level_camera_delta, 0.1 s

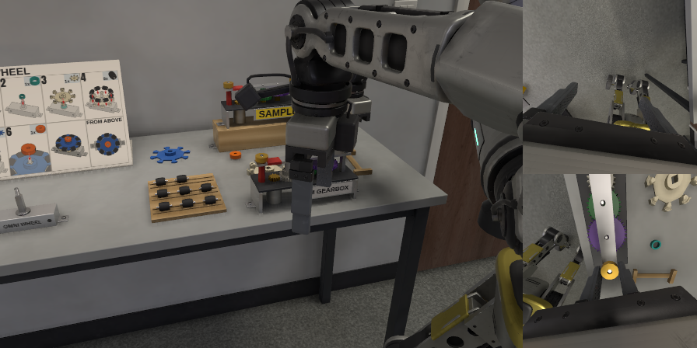R 194 412 947, 0 100 0, -38 0 92, 29. L 66 285 481, 0 100 0, 34 0 94, 110. Base. Camera 542, 0 46 89, 100 0 0

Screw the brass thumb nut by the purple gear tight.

R500500500500523500471 L500500500 B500500500
